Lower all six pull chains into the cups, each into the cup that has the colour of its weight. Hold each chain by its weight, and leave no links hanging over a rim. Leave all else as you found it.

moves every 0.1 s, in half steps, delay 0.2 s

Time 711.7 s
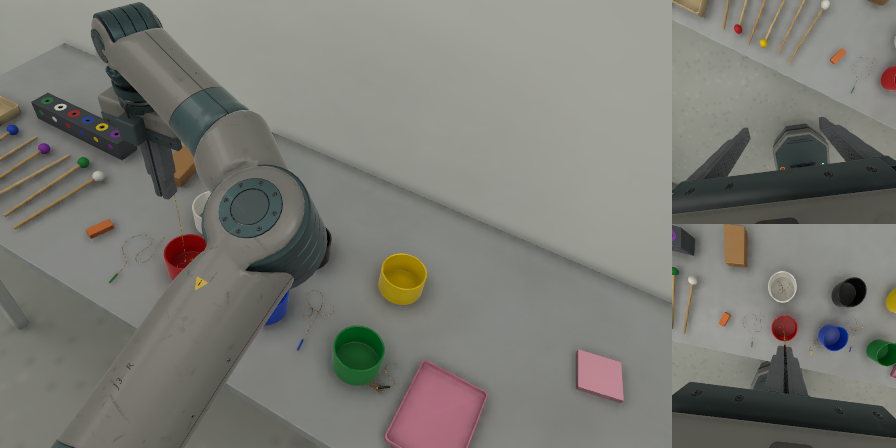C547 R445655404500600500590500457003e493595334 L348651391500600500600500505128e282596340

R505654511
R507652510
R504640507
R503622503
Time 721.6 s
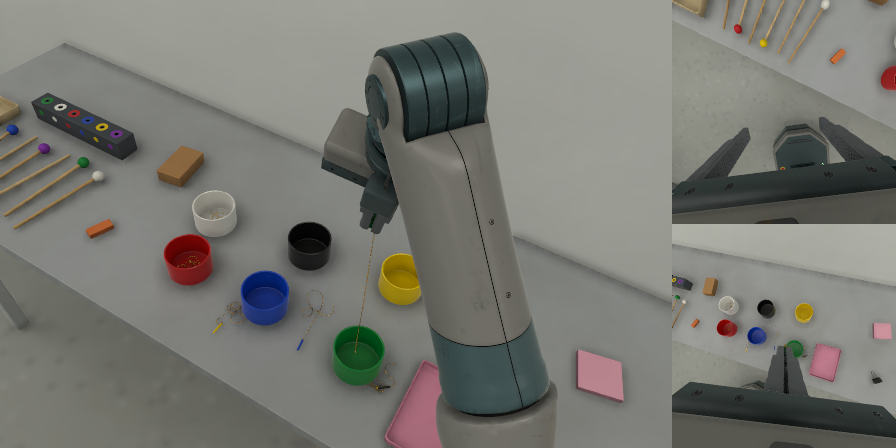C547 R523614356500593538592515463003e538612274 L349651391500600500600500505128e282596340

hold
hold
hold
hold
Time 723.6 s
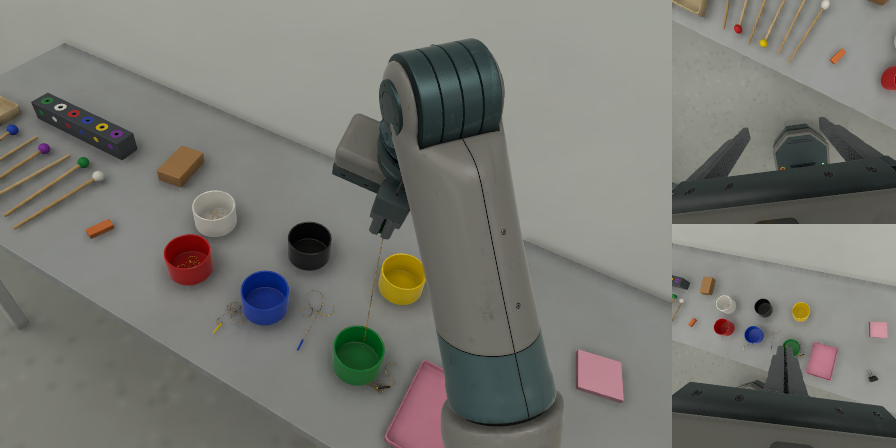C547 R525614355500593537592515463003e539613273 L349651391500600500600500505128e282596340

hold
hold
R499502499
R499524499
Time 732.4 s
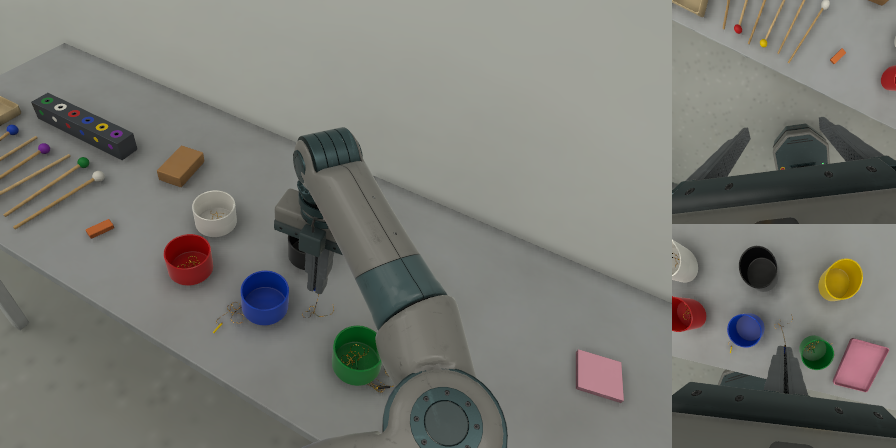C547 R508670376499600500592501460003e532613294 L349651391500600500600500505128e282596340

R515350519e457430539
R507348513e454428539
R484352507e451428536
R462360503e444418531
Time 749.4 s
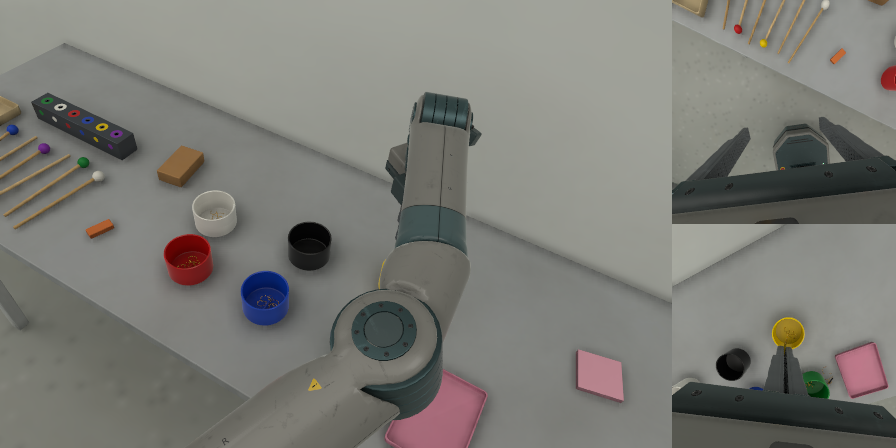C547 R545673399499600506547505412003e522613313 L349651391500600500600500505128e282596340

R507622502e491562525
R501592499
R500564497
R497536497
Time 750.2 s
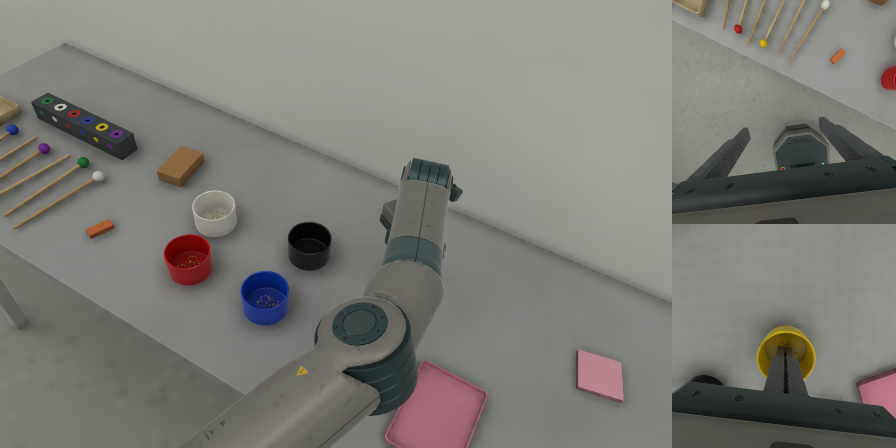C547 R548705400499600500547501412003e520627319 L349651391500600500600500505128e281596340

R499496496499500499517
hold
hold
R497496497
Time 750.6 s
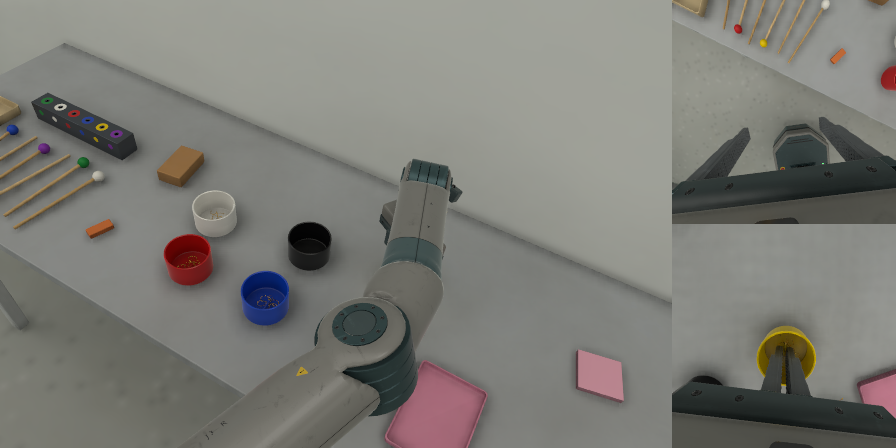C547 R548705400500600500547500412020e520627319 L349651391500600500600500505128e282596340

hold
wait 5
R496474496500504500494
R497448494500508500500
R495414483500514500500
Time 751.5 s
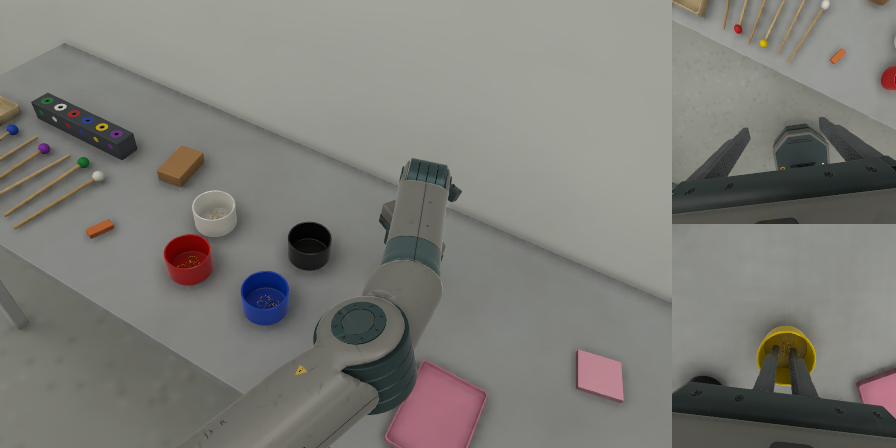C547 R548705400500600500547500412020e519627320 L349651391500600500600500505128e282596340

R492394466500518500500
R488404429500522500500e547452419
R483428395500522500500
R478460367500524500500
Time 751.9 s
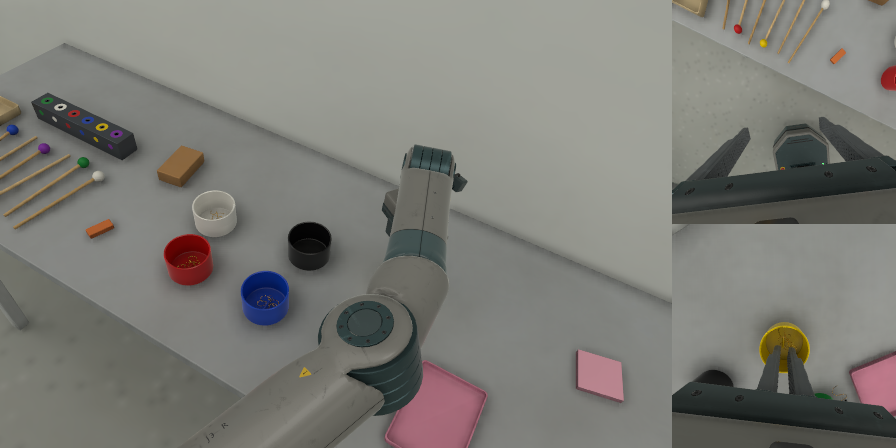C547 R547695398500600500542500409014e521622317 L349651392500600500600500505128e282596340

R475482349500524500500
R473494344500526500500
R471500342500526503500
R472508349500524503500
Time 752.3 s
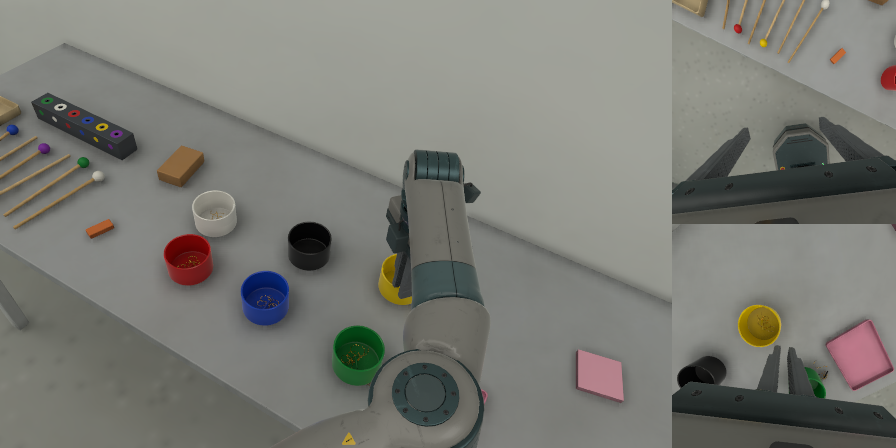C547 R545686381501600500530500405014e533620296 L349651391500600500600500505128e282596340

R476516362499522501500
R480524389499518501500
R485526418497514503500
R490522449
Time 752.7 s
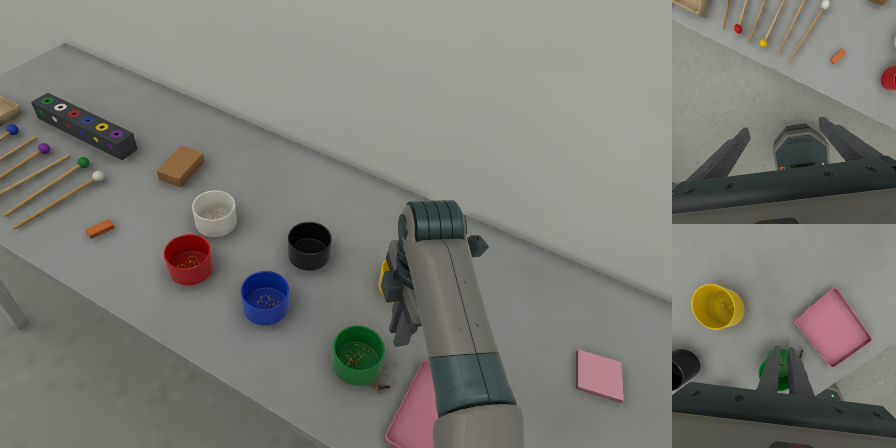C547 R542687359501600501518501402014e541630273 L348651391500600500600500505128e282596340

hold
R496504487499502501500
hold
hold
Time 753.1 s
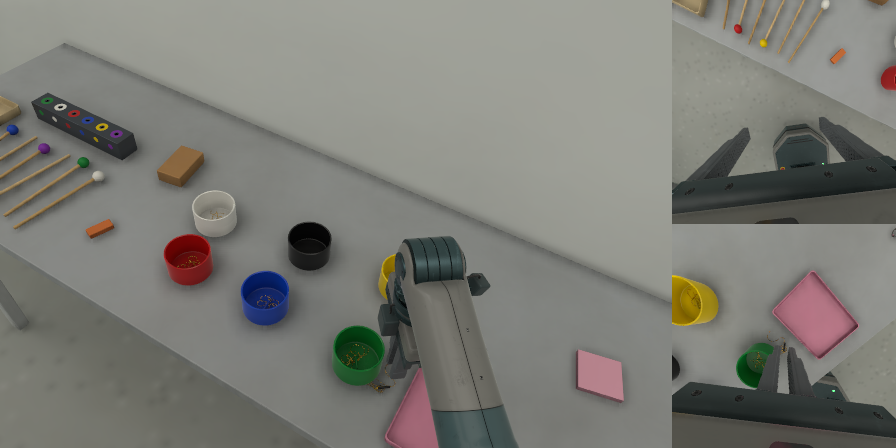C547 R540691349500600501512501401014e543636264 L349651391500600500600500505128e282596340

hold
R499524499
R500550500
R499574499
R499578499
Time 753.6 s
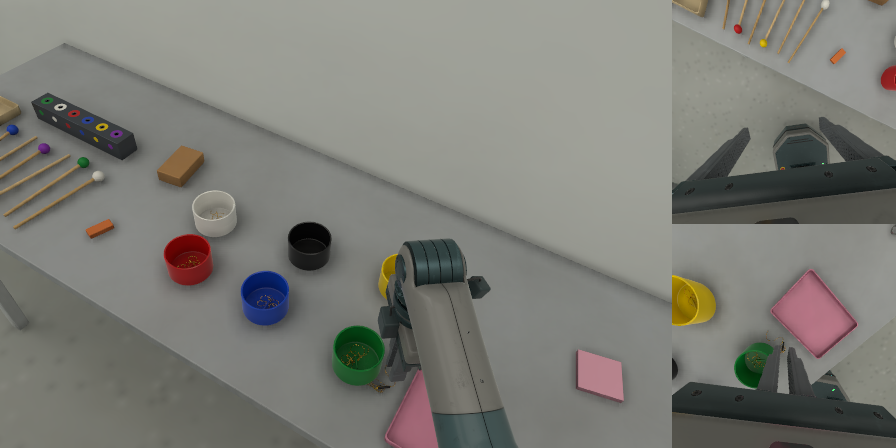C547 R540691348500600500511500401014e543636263 L349651391500600500600500505128e282596340

R499566499
R499546499
R499526499
hold
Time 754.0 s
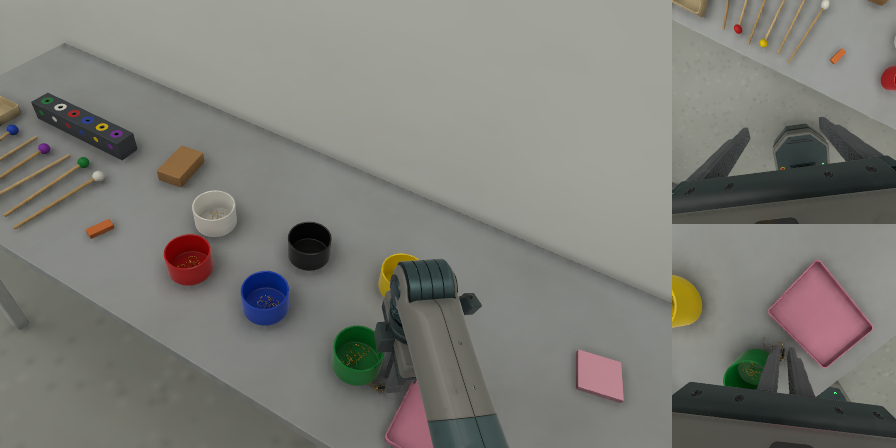C547 R540703348499600500511500401014e543637263 L349651391500600500600500505128e282596340

hold
hold
hold
hold
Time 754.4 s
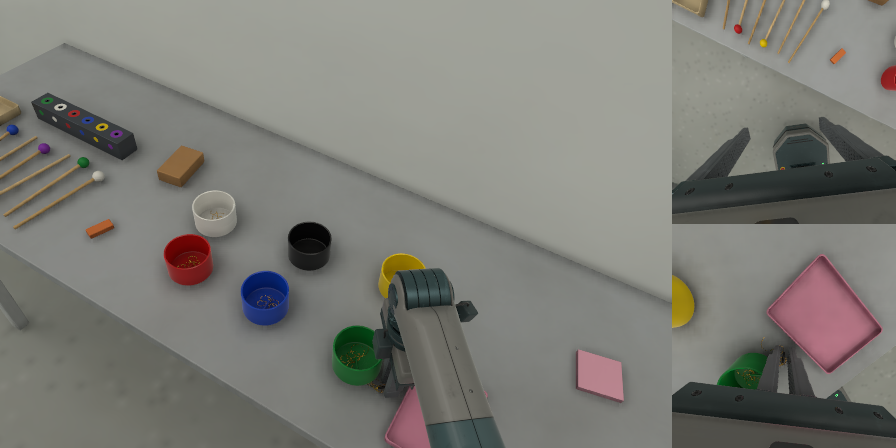C547 R540707348499600500511500401014e543637263 L349651391500600500600500505128e282596340

hold
R499498499500500500486
hold
hold
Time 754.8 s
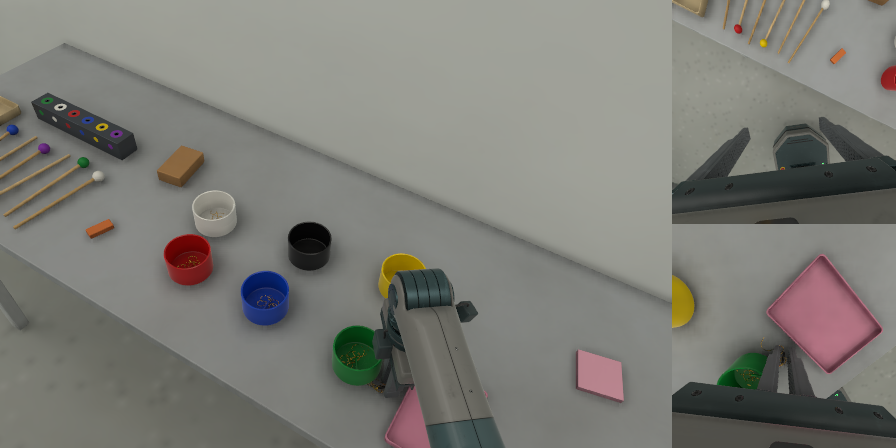C547 R540707348500600500511500401014e543637263 L348651391500600500600500505128e282596340

hold
hold
hold
hold
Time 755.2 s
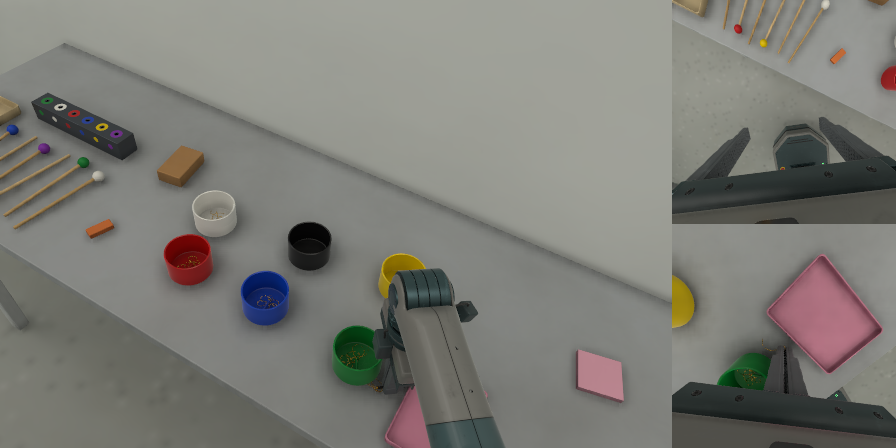C547 R540707348499600500511500401003e543637263 L348651391500600500600500505128e282596340

hold
hold
hold
hold
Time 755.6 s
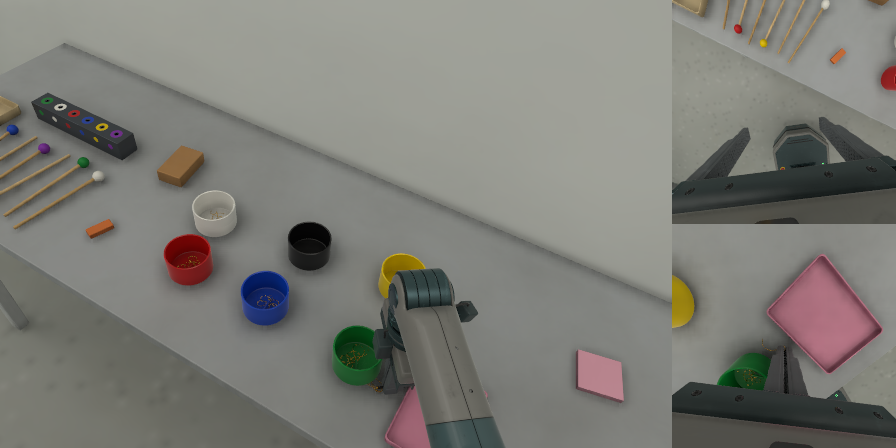C547 R540707348499600500511500401003e543637263 L349651391500600500600500505128e282596340

hold
hold
hold
hold
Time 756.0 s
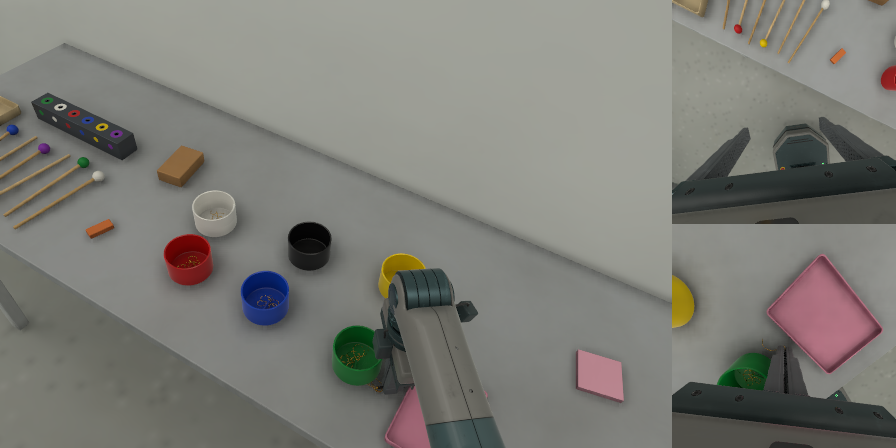C547 R540707348499600500511500401003e543637263 L349651391500600500600500505128e282596340

hold
hold
hold
hold
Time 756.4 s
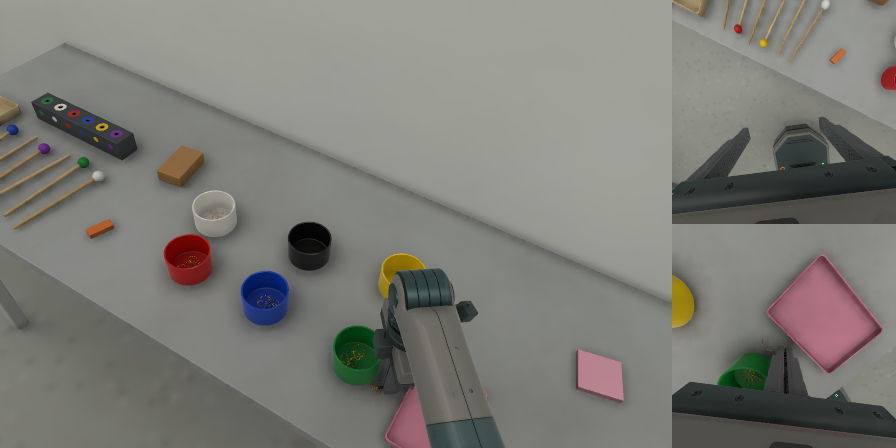C547 R540707348499600500511500401003e543637263 L349651391500600500600500505128e282596340

hold
hold
hold
hold
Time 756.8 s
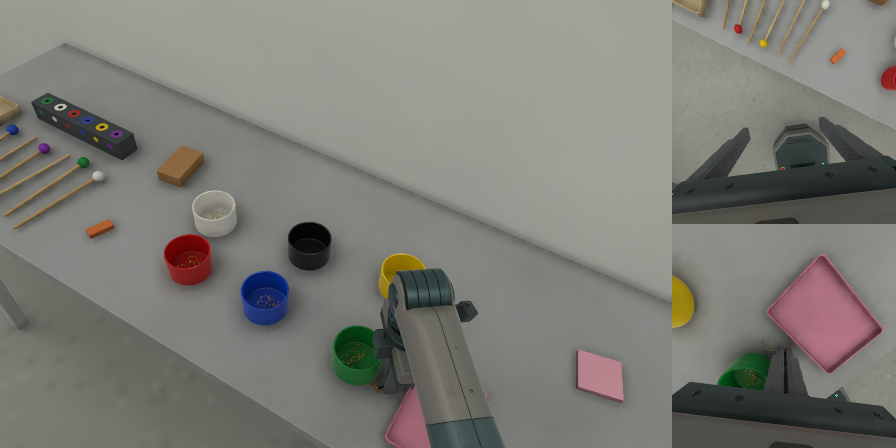C547 R540707348499600500511500401003e543637263 L349651391500600500600500505128e282596340

hold
hold
hold
hold
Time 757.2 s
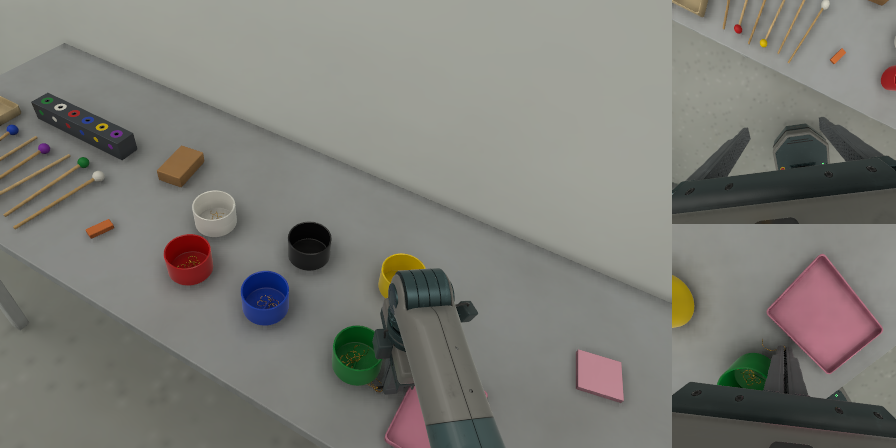C547 R540707348499600500511500401003e543637263 L349651391500600500600500505128e282596340

hold
hold
hold
hold
hold
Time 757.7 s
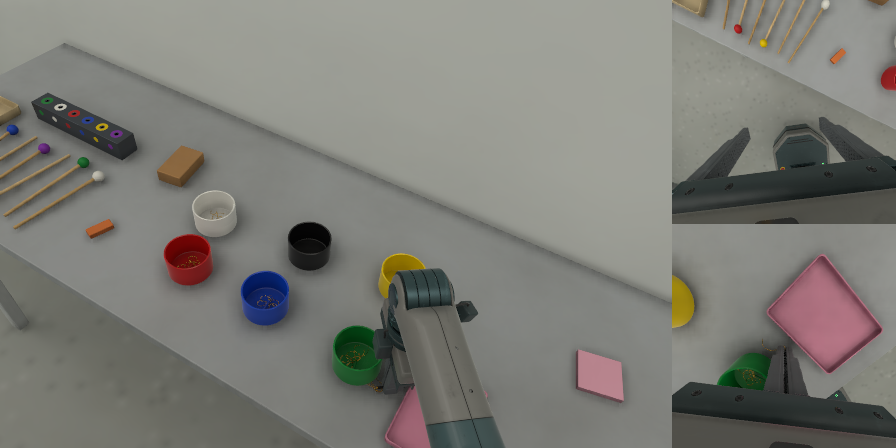C547 R540707348499600500511500401003e543637263 L349651391500600500600500505128e282596340

hold
hold
hold
hold
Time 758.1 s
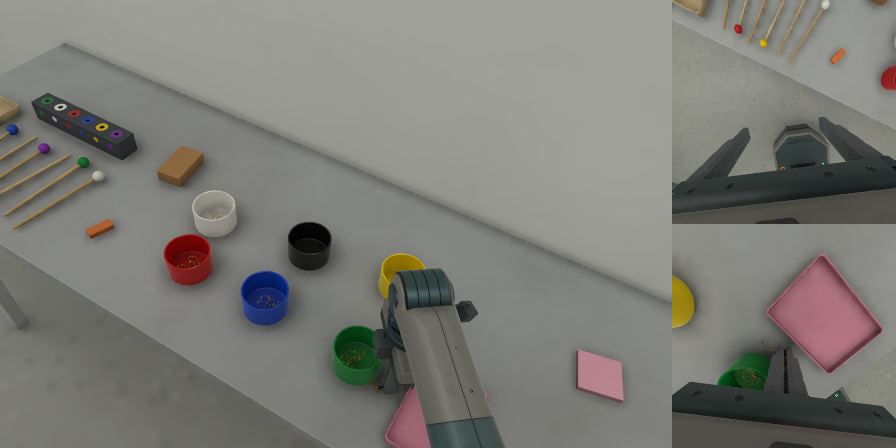C547 R540707348499600500511500401003e543637263 L349651391500600500600500505128e282596340

hold
hold
hold
hold
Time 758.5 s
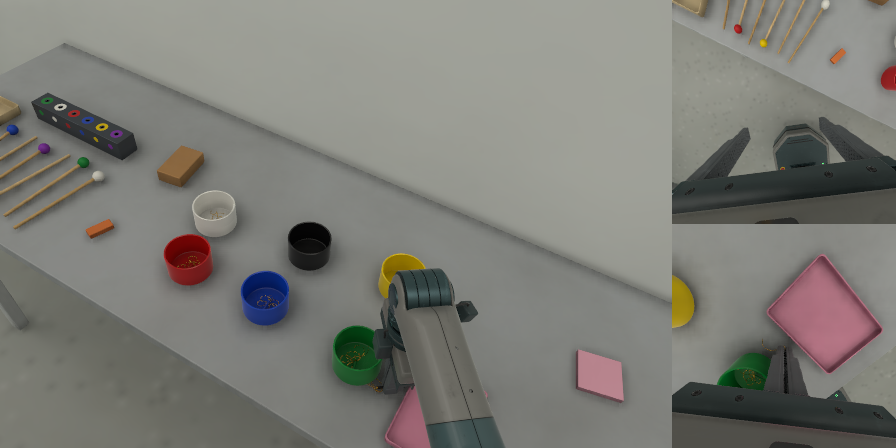C547 R540707348499600500511500401003e543637263 L349651391500600500600500505128e282596340

hold
hold
hold
hold
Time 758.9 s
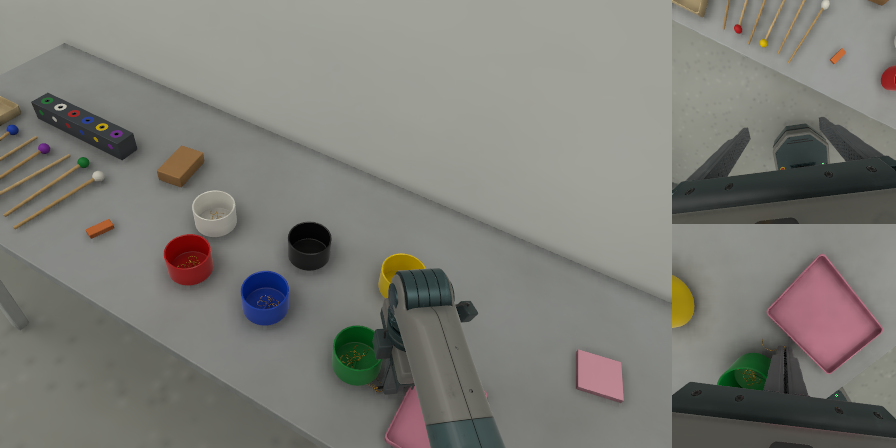C547 R540707348499600500511500401003e543637263 L349651391500600500600500505128e282596340

hold
hold
R501476501501500499500
R503450503504500499500
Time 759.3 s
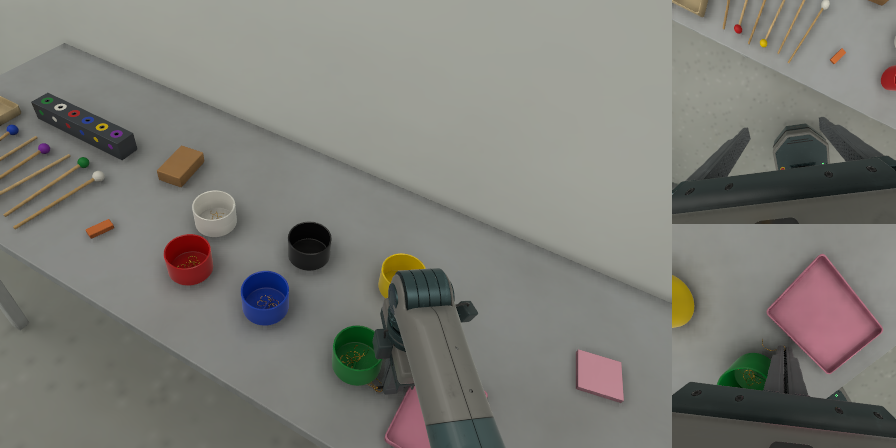C547 R540707348499600500511500401003e543637263 L349651391500600500600500505128e282596340

R508410509508500500500
R512378513511500503500
R517356517515500505500
R519348520518500507500
